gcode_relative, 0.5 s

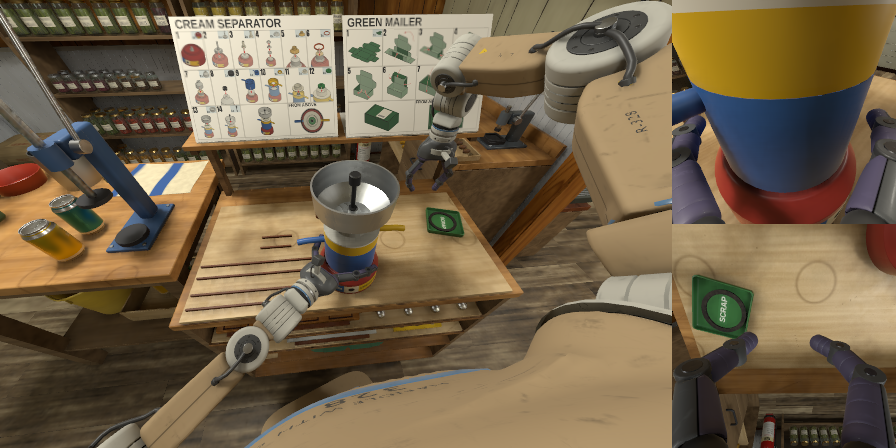R 463 -478 204, 0 0 -100, 37 93 0, 50, tips 0 -33 146, 0 33 147. L 402 -201 120, 49 -86 -16, -87 -50 1, 126, tips 0 85 140, 0 -83 141. Base. Head -24 47. Camera 92 -36 605, 62 -28 -73, -41 -91 0

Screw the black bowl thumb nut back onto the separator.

T1 G91 G1 X-0.3 Y0.2 Z0.1 A0.0 B0.0 C0.0 S50.1
T2 G91 G1 X-34.7 Y60.6 Z13.8
T2 M100 (thumb) 0.0 -3.6 3.0
T2 M100 (index) 0.0 4.6 2.6
